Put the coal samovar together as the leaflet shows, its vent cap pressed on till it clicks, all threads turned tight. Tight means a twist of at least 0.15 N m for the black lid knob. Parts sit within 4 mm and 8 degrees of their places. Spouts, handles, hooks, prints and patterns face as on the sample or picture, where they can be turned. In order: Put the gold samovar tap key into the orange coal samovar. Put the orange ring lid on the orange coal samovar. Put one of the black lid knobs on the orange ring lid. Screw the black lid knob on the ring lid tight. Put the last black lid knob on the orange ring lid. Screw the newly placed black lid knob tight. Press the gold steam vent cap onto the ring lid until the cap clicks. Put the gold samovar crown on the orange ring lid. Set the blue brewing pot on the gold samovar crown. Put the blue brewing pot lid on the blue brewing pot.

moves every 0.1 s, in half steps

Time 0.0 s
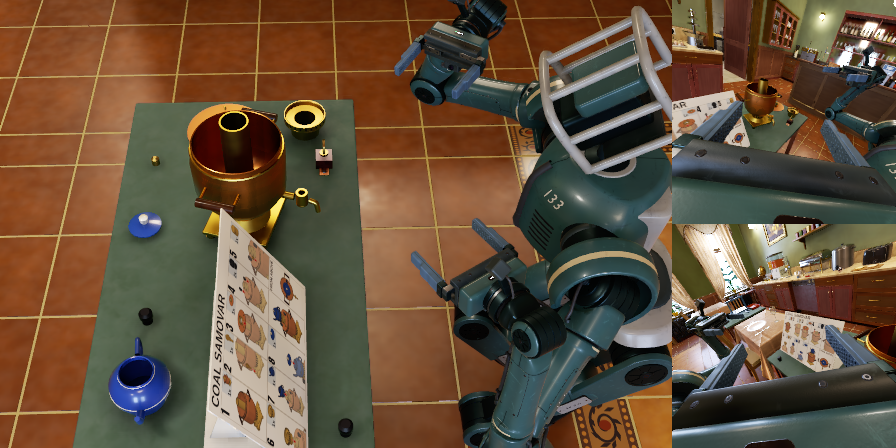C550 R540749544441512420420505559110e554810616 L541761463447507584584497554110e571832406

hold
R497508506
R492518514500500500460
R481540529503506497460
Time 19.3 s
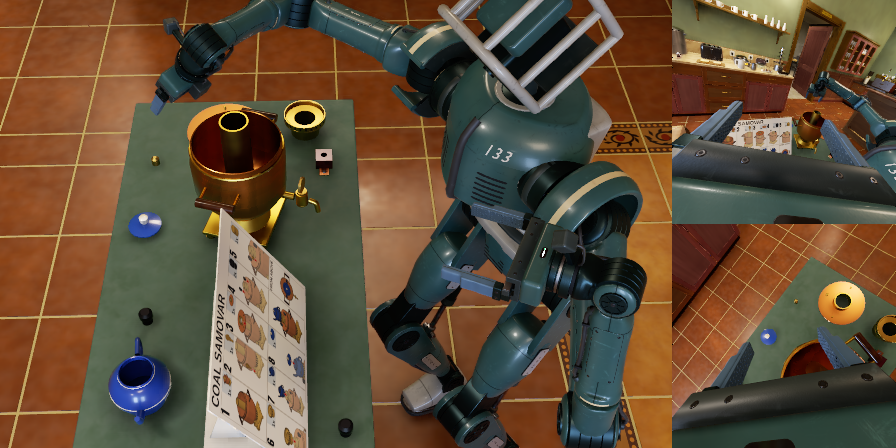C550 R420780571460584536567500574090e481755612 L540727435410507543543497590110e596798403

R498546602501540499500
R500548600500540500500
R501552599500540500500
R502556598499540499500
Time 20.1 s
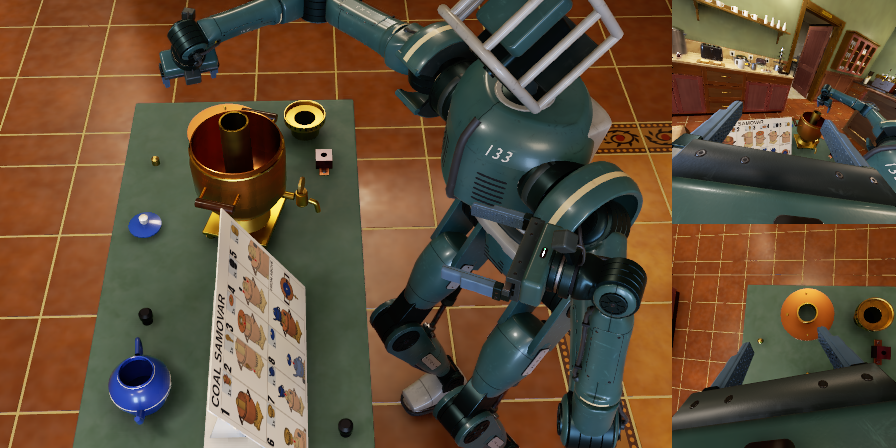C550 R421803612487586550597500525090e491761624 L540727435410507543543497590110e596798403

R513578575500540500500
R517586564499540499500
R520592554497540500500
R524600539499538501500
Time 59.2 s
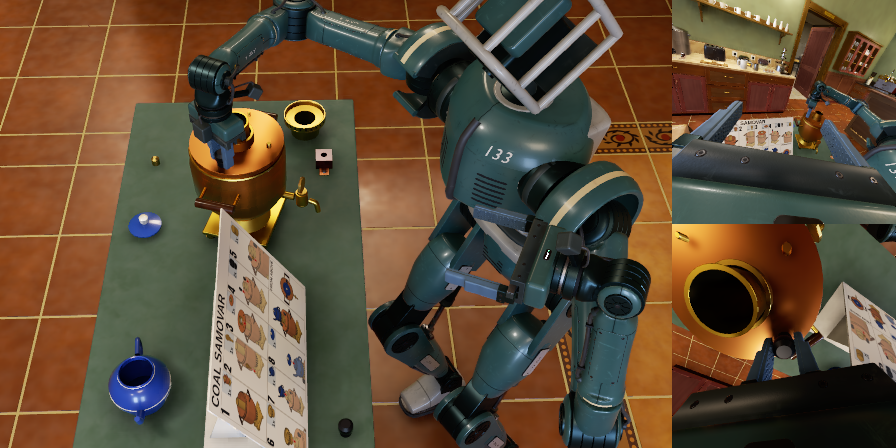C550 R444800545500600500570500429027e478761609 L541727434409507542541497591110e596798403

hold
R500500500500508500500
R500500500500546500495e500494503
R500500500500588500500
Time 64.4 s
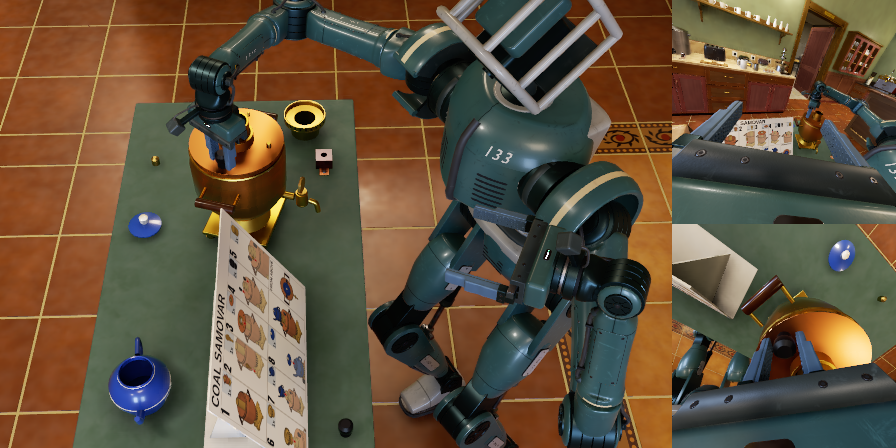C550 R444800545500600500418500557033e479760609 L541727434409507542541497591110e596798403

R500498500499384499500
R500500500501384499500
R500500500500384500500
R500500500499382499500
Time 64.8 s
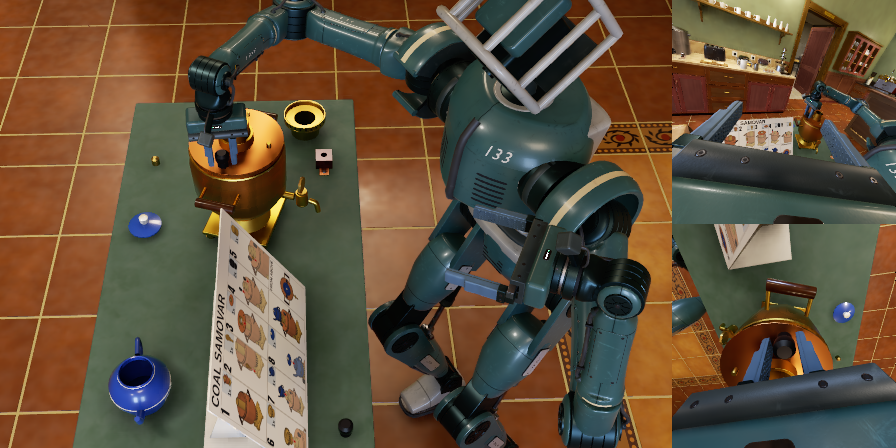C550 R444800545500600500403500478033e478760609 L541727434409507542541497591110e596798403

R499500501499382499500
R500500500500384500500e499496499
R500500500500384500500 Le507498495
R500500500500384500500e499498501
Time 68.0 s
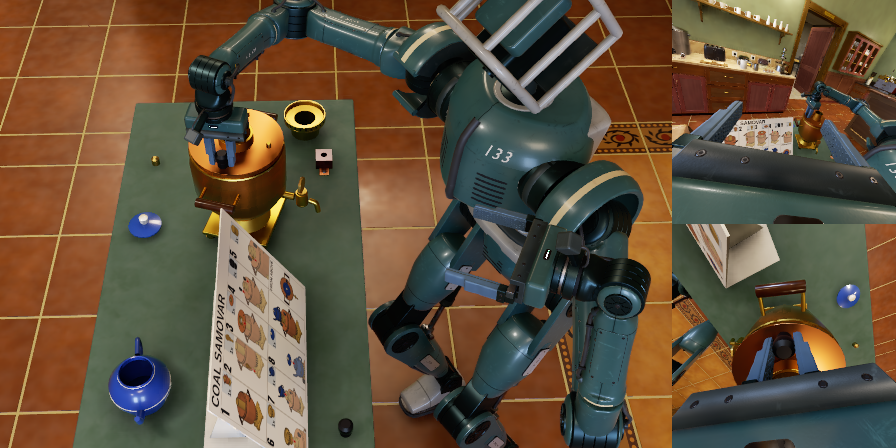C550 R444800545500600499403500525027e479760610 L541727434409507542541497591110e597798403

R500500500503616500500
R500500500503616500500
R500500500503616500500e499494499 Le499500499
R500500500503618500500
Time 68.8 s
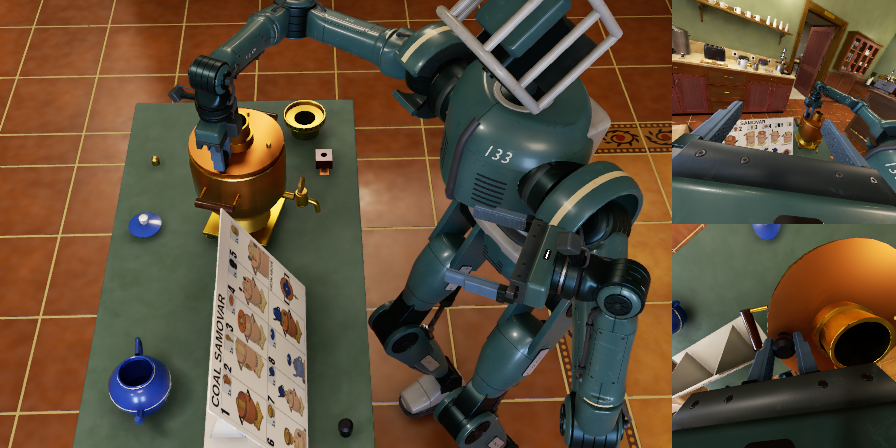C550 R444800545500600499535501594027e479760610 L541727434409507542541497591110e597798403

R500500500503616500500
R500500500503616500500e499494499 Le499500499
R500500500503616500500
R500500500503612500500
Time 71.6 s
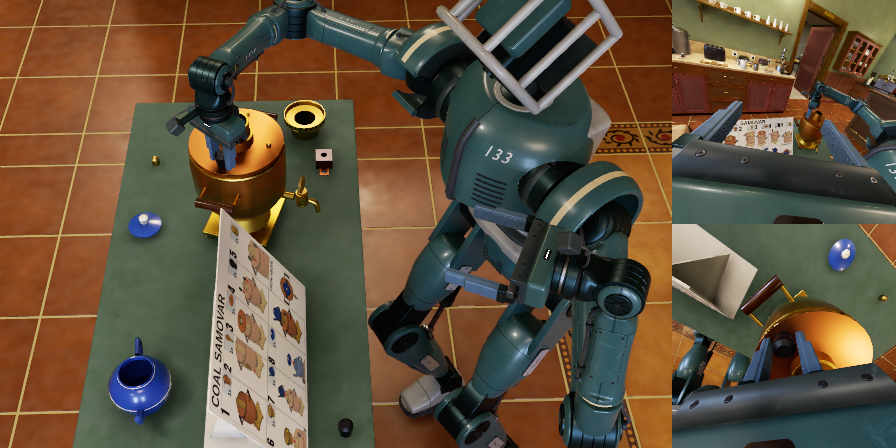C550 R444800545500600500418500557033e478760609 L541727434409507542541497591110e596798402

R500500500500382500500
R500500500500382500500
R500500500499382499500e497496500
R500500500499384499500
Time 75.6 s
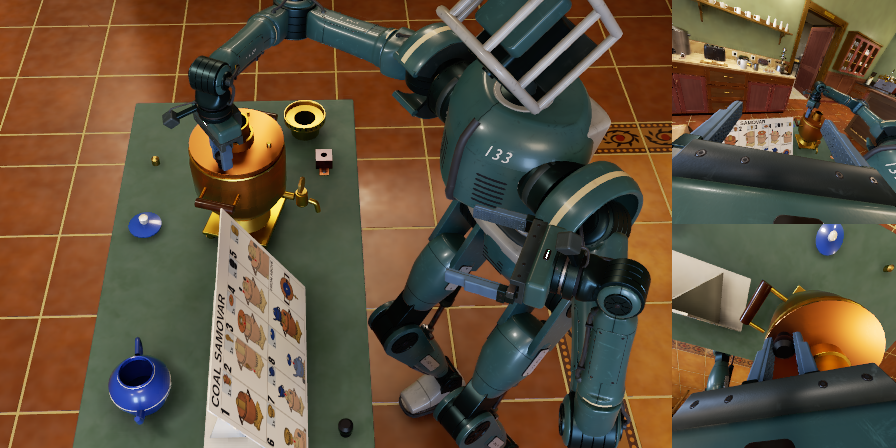C550 R444800545500600500454500589026e479760609 L541727434409507542541497591110e596798403

R500500500501616501500e499498501
R500500500501616501500
R500500500501618501500
R500500500501618501500
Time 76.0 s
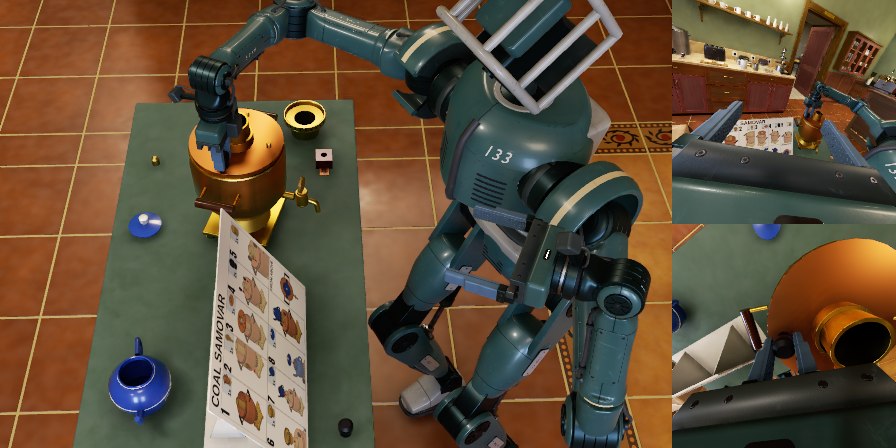C550 R444800545500600499534501594026e479760609 L541727434409507542541497591110e597798402

R500500500503618500500
R500500500503616500500e499494499
R500500500503616500500
R500500500503612500500
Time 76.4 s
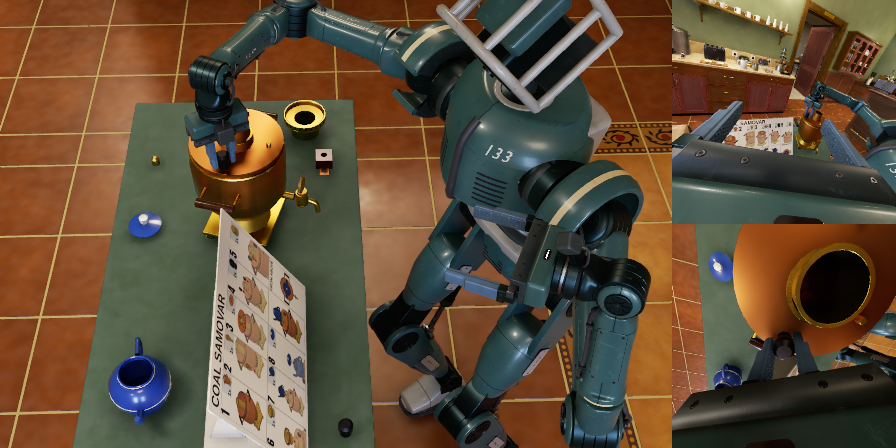C550 R444800545500600499592500538026e479759610 L541727434409507542541497591110e597798403

R500500500503588500500
R500500500503556500500
R500500500503526500500
hold
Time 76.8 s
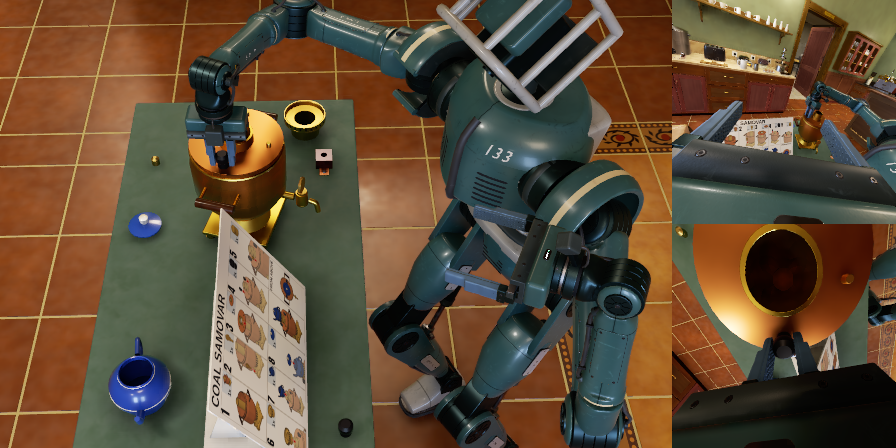C550 R444800545500600500600500494026e479760609 L541727434409507542541497591110e597798403

hold
R500500500500500500510
R500500500500500500507
hold
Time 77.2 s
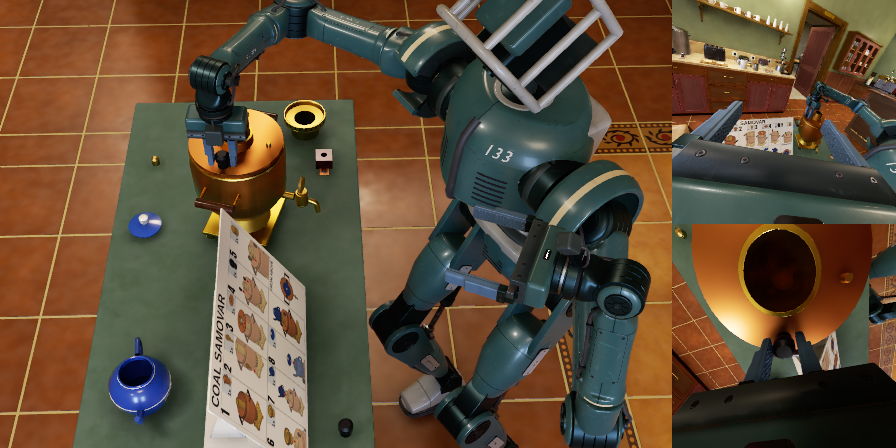C550 R444800545500600499600500493033e479760610 L541727434409507542541497591110e597798403

hold
R500500500501492499500
R500500500501454499500
R500500500500412500500
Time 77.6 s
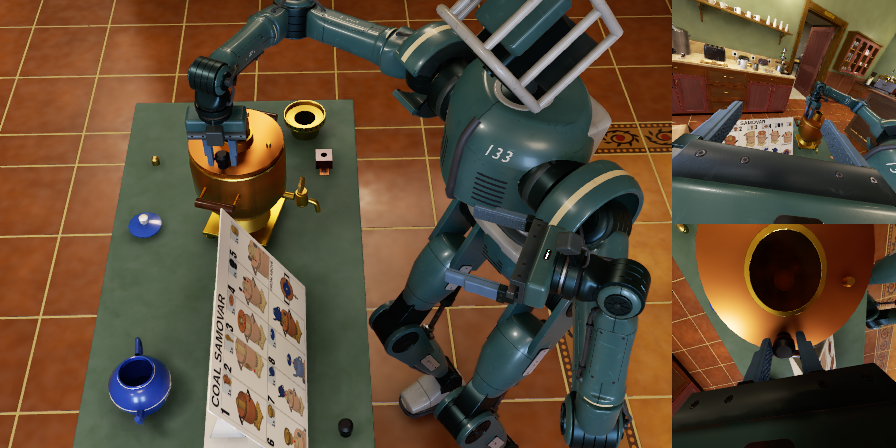C550 R444800545500600500600500506033e478760609 L541727434409507542541497591110e597798403

R500500500500390500500
R500500500500384500500e499496501
R500500500499382499500
R500500500499382499500
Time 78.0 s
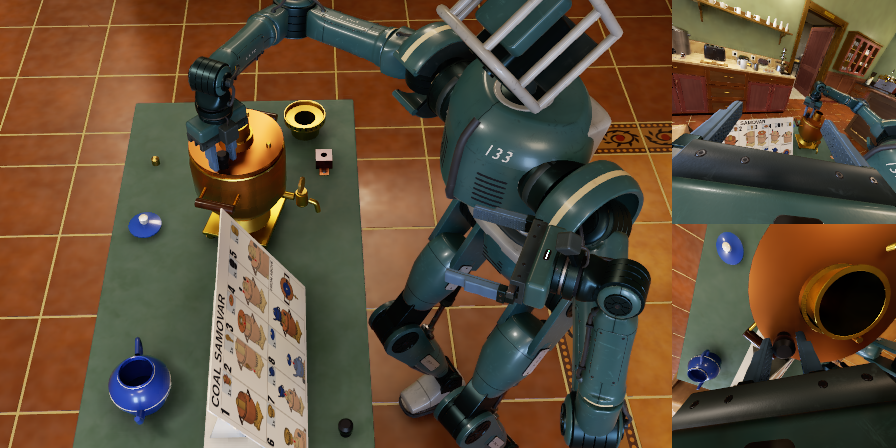C550 R444800545500600500564500577033e479760609 L541727434409507542541497591110e597798403

R500500500499384499500
R500500500500384500500
R500500500500384500500
R500500500500382500500
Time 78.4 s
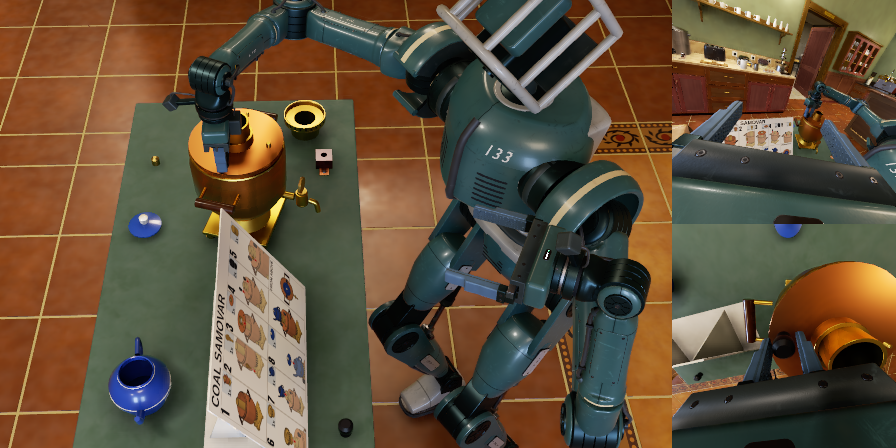C550 R444800545500600500487500599033e479760609 L541727434409507542541497591110e597798403

R500500500499382499500e499496501
R500500500499382499500
R499500501500384500500
R500500500500384500500
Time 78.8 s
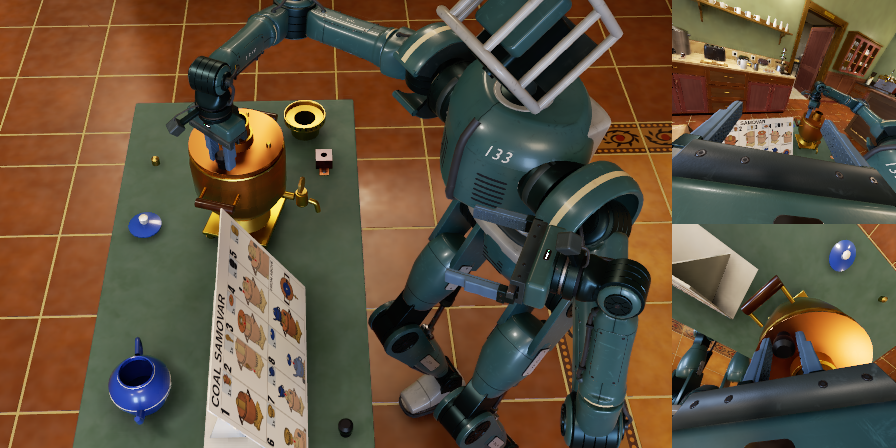C550 R444800545500600500418500557033e479760609 L541727434409507542541497591110e597798403

R500500500500384500500
R500500500500384497500
R500500500500384497500e497496500
R500500500499384499500
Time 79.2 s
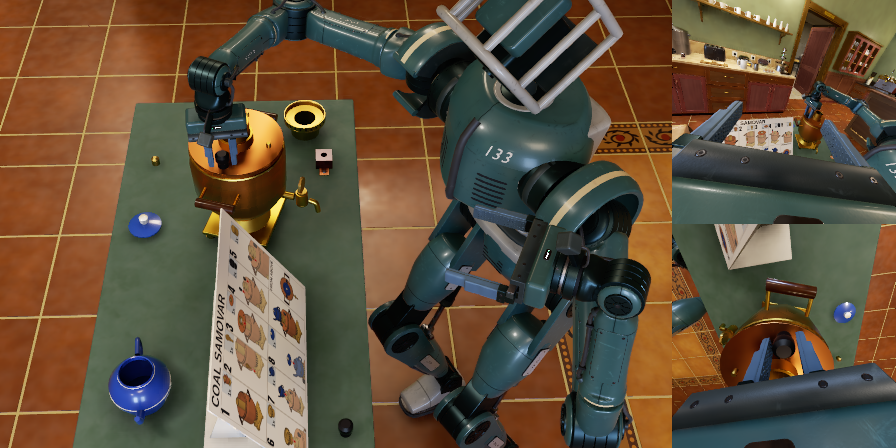C550 R444800545501600500403501478033e478760609 L541727434409507542541497591110e597798403

R500500500500382500500
R500500500500384500500
R500500500499382499500
R500500500499384499500
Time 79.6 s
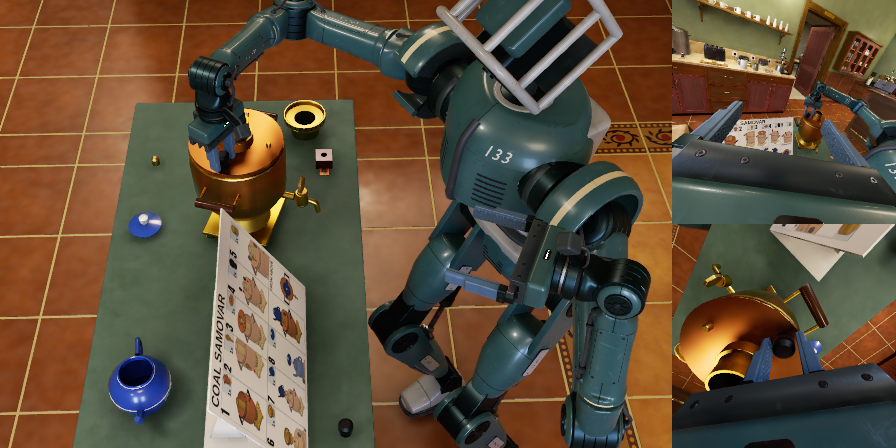C550 R444800545500600500451500413033e479761609 L541727433409507542541497591110e597798402

R500500500500384500500
R500500500500382500500e499496499
R500500500501384499500
R500500500500388497500
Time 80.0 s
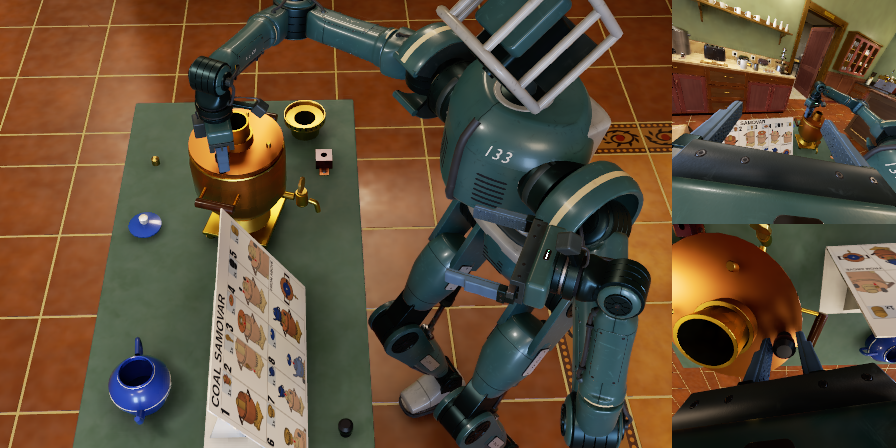C550 R444800545500600500532500405033e479760609 L541727434409507542541497591110e597798403

R500502500499414499500
R500500500500444500500
R500500500500474500500
R500500500500490500500
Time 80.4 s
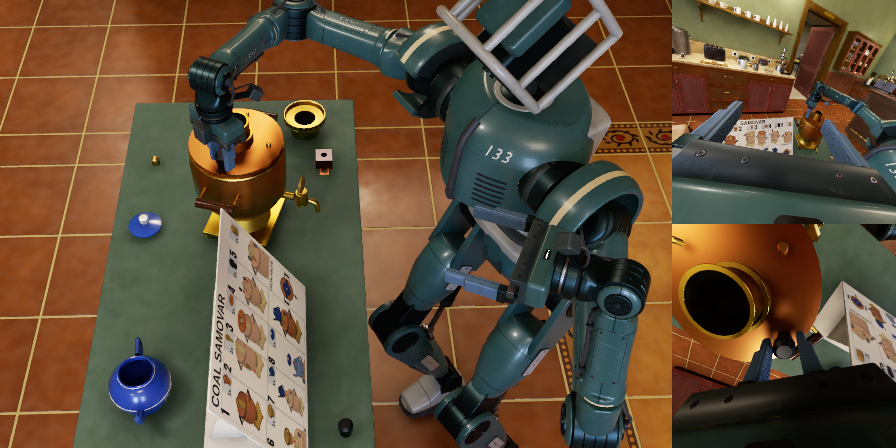C550 R444800545500600500570500429033e478761609 L541727434409507542541497591110e597798403

R500500500
R500500500500500500484
R500500500500502500500
hold
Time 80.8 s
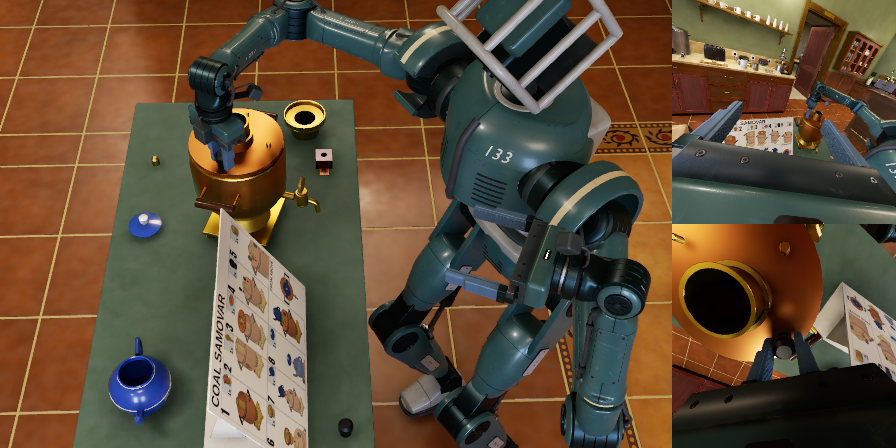C550 R444800545500600500570500429027e478761609 L541727434409507542541497591110e597798403

hold
R500500500500508500500
R500500500500546500500
R500500500501586501500
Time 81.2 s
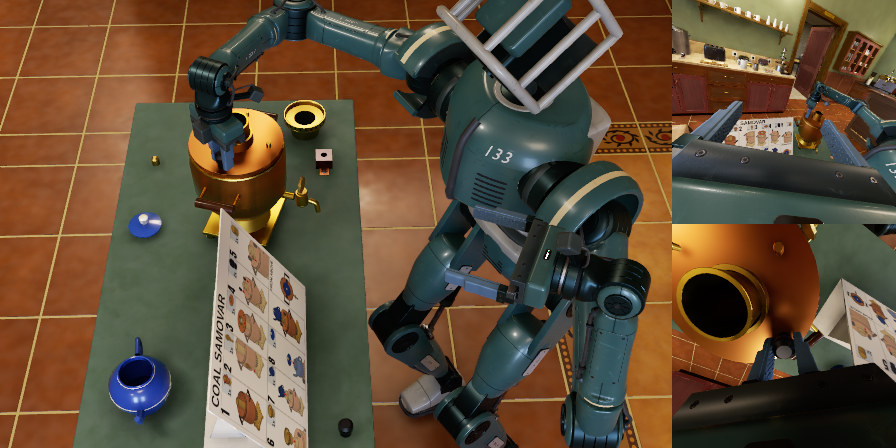C550 R444800545500600500561500420026e478761609 L541727434409507542541497591110e597798403

R500500500501608501500e499494501
R500500500501614501500
R500500500501614501500
R500500500501614501500
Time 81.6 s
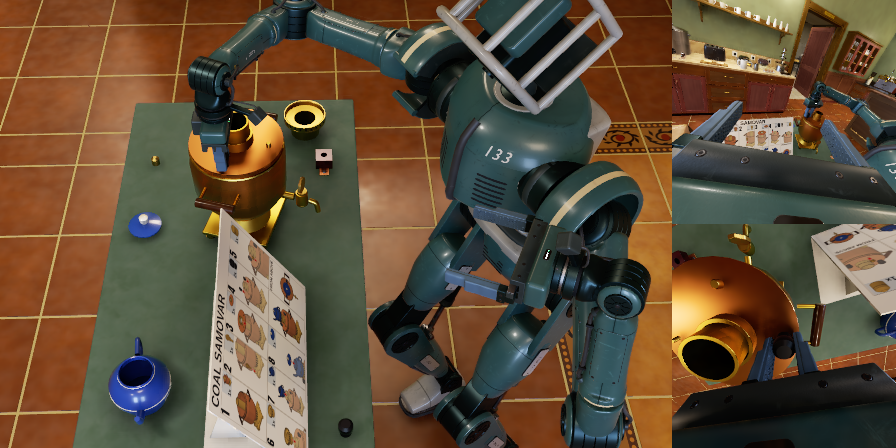C550 R444800545501600500497500400026e479760609 L541727434409507542541497591110e597798402

R500500500501616501500
R500500500503616503500
R500500500504614501500e499494499
R500500500503614500500
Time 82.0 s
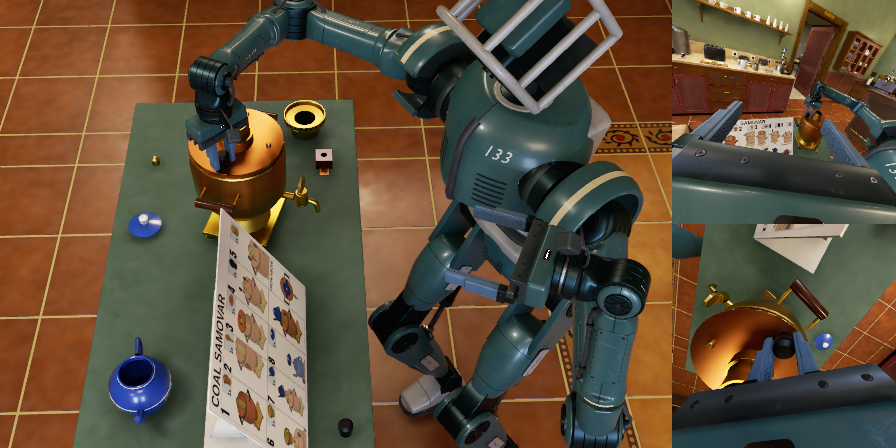C550 R444800545500600499418500442026e479760609 L541727434409507542541497591110e597798403

R500500500501614501500
R501500501501614501500
R501500501503616500500
R500500500503616500500
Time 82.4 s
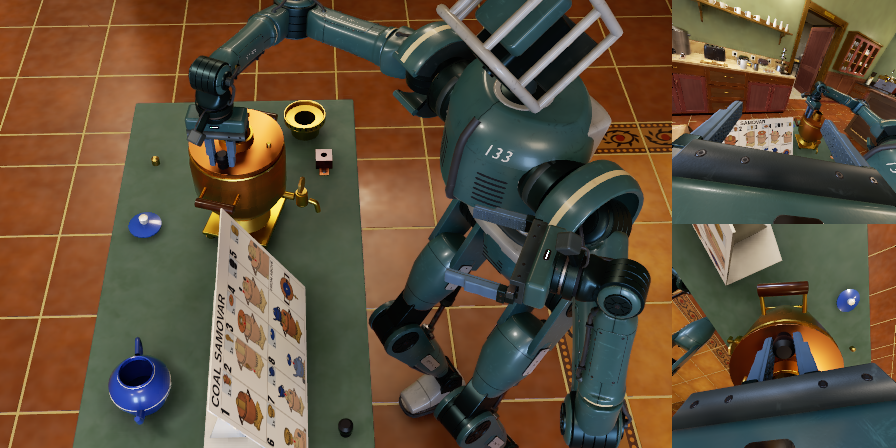C550 R444800545500600499400500510026e479760610 L541727434409507542541497591110e597798403

R500500500503614500500
R500500500503614500500e497494497 Le499500499
R500500500503616500500
R500500500503616500500
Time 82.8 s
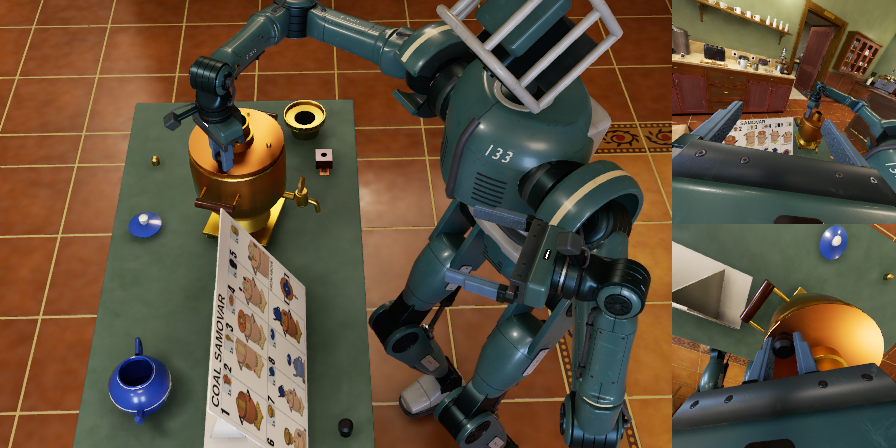C550 R444801545499600499448500585026e479760610 L541727434409507542541497591110e597798403

R500500500501614499500
R500502500501614499500
R500502500501616499500
R501502501501614499500e499494499 Le499500499
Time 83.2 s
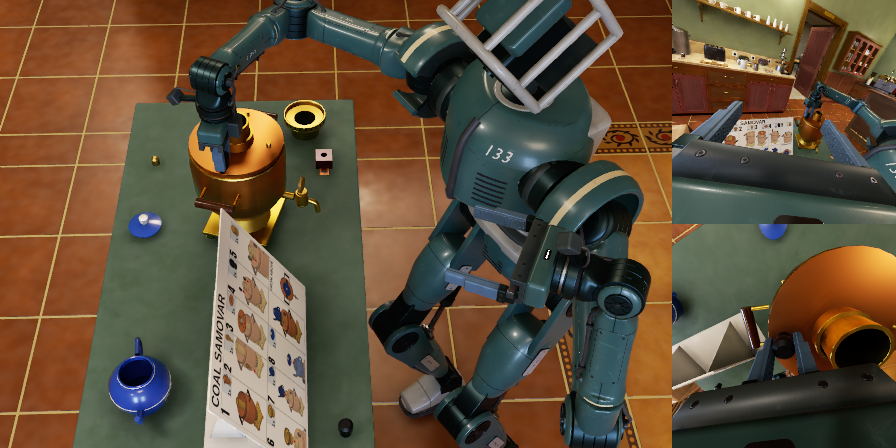C550 R444801545499600499517501599026e479760610 L541727434409507542541497591110e597798403

R501504501501614499500
R500504500501614499500
R500504500501604499500
R500504500501588499500
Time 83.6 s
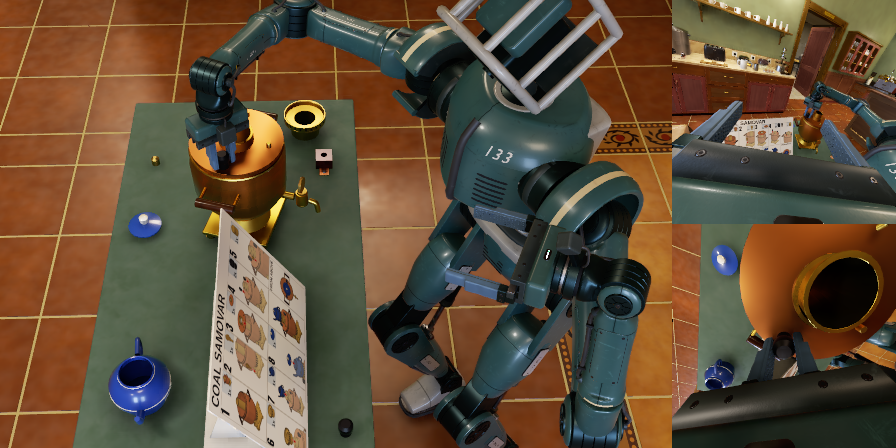C550 R444801545499600500587501549026e479760610 L541727434409507542541497591110e597798403

R500506500501570499500
R500506500501550499500
R501506499501528499500
hold
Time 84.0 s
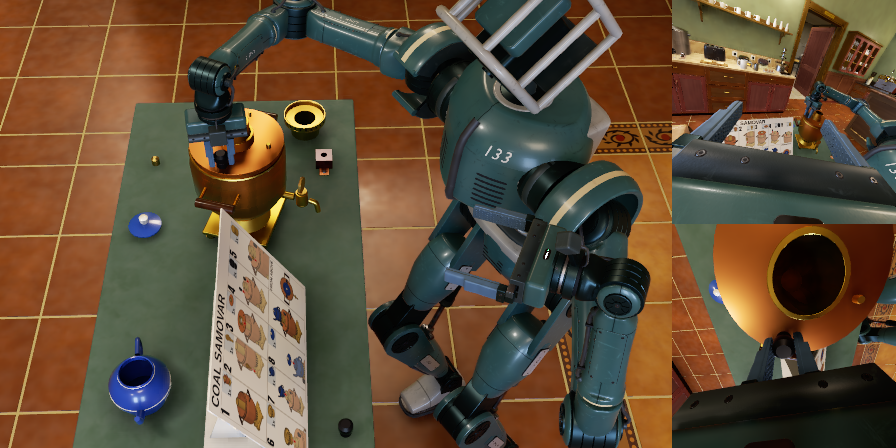C550 R443801545499600500599501516027e479760609 L541727434409507542541497591110e597798403

hold
R504506498500516497500
R504506498499526499500
R504506498499524499500
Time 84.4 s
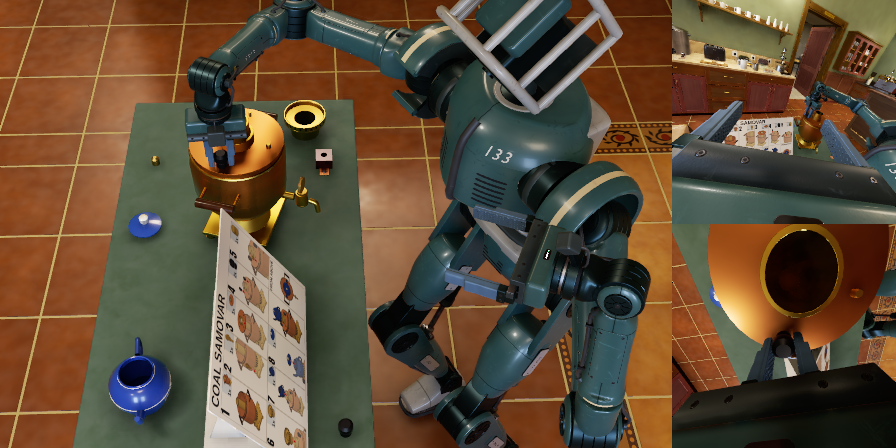C550 R443801545499600500600501508027e479760609 L541727434409507542541497591110e597798403

hold
hold
R506506500500522497500
R506506500500538497500
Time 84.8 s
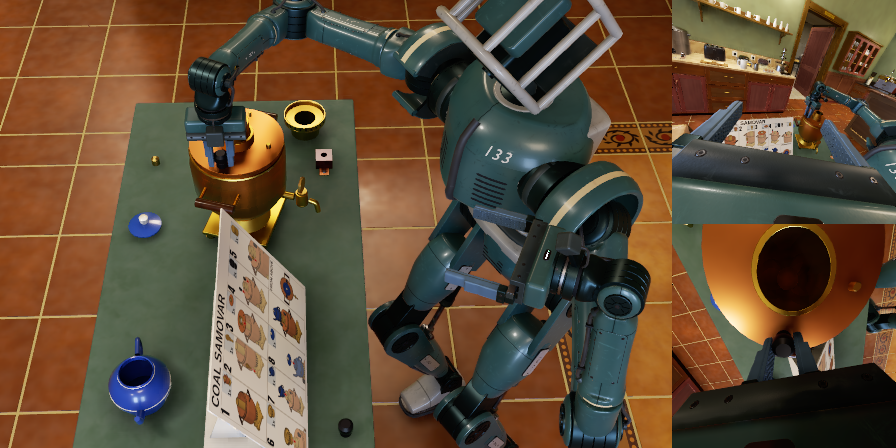C550 R443801544499600500600501500027e478760609 L541727433409507542541497591110e597798403

R506506503500532497500
hold
hold
R506502503
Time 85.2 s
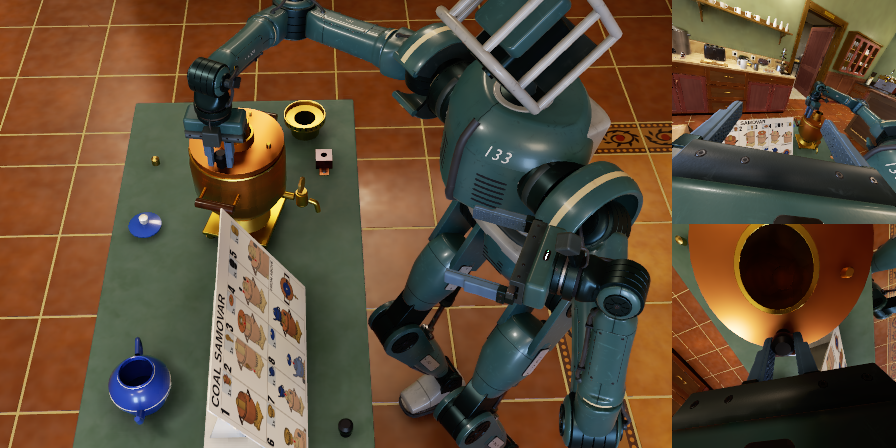C550 R443801544499600500599501487026e478760609 L541727433409507542541497591110e597798403

R506500503501504499510
R507500504501504499509
hold
R500500500
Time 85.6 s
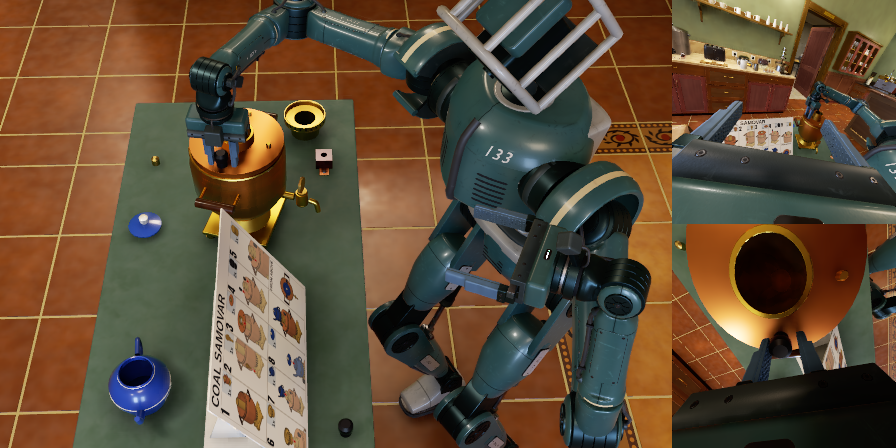C550 R444801545500600500599500486035e479760609 L541727434409507542541497591110e597798402

R499500499499494499500
R499500499499456499500
R500498500500418500500e499494501
R500498500500396500500
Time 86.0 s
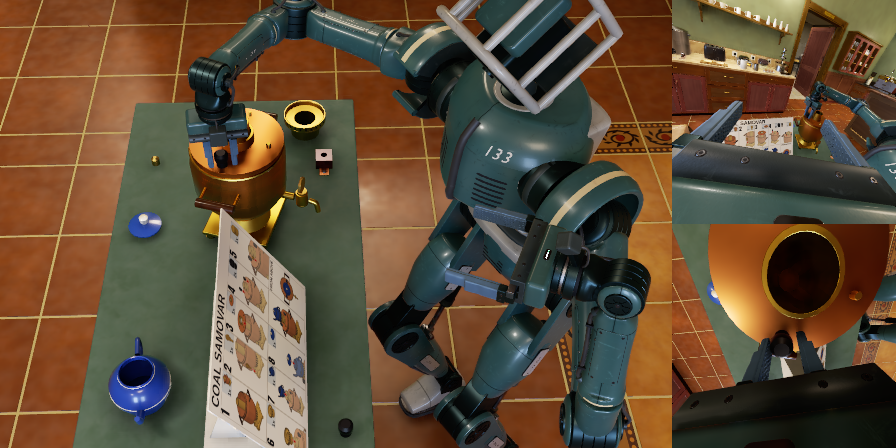C550 R444800545500600500597500524035e479760609 L541727434409507542541497591110e597798403

R500498500499392499500
R500500500499392499500
R500498500500392500500
R500498500500392500500
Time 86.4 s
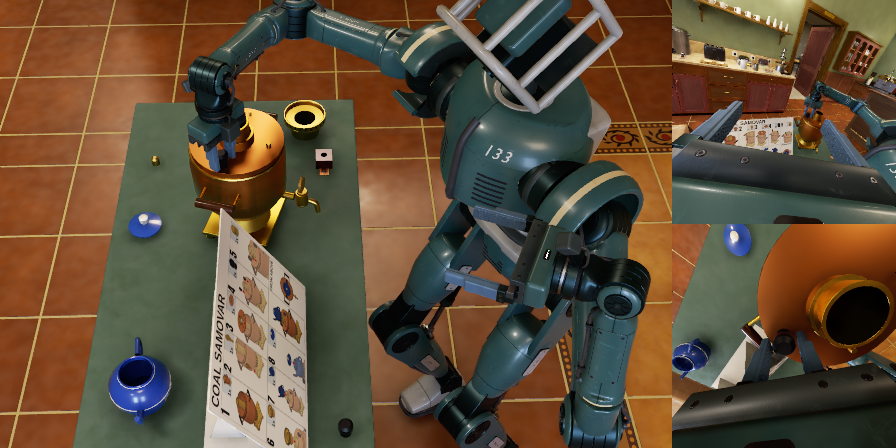C550 R444800545500600500552500585035e479760609 L541727434409507542541497591110e597798403

R500498500500396500500
R500500500500418500500
R500500500500446500500
R500500500500474500500e499494501
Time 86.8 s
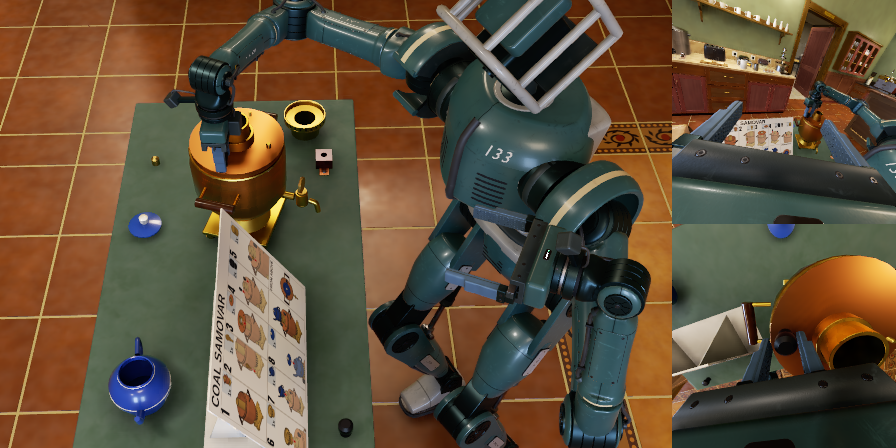C550 R444800545500600500503500600035e478760609 L541727434409507542541497591110e597798403

hold
hold
hold
R500484500
R501468499
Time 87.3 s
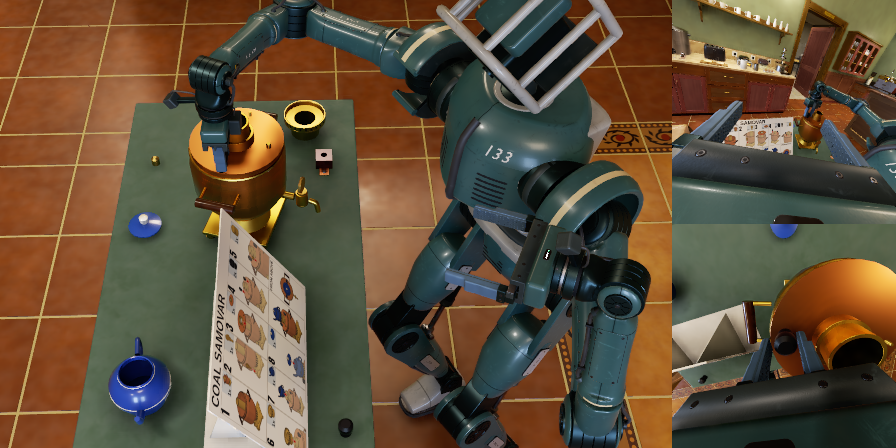C550 R444799545500600500502500600035e479759609 L541727434409507542541497591110e597798403

R507458490
R518460478500498500511
R536474455500492503500
R554490430500484506500
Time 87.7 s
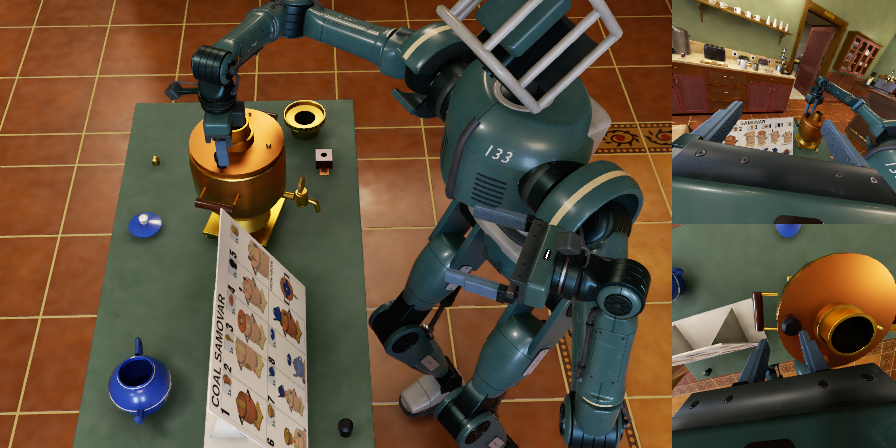C550 R446792542499600500501500600042e477757606 L541727434409507542541497591110e597798403

R565504415500474511500
R566510411498468514500e478494450
R567518410496466516500
R566522408496466516500
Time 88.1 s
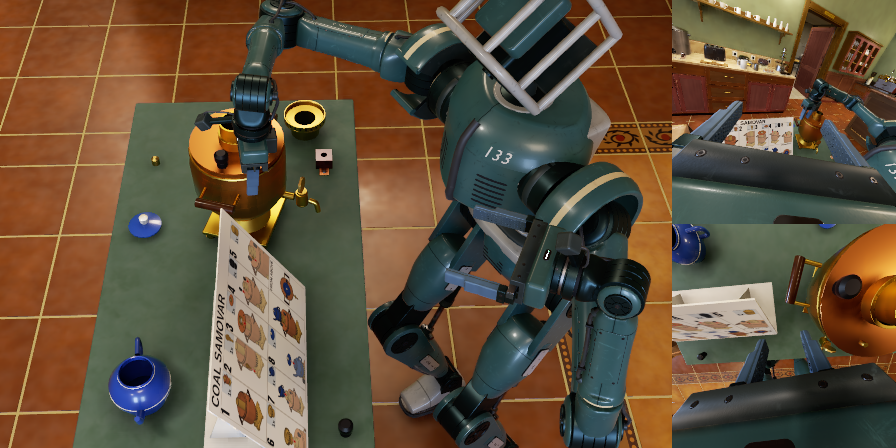C550 R459793524491600499482500598046e472757595 L541727434409507542541497591110e597798402

R566528405495464514500
R563534408492464514500
R559544410492464514500
R556550410491464513500
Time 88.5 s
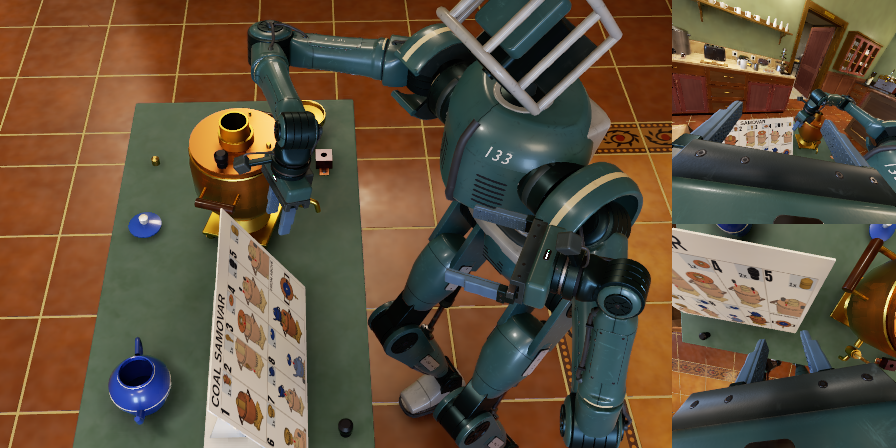C550 R474800502480597490455500589046e468759580 L541727434409507542541497591110e597798402

R553558410491464513500
R548562413491466513500e499524428
R545568413489466512500
R542568413486464512500
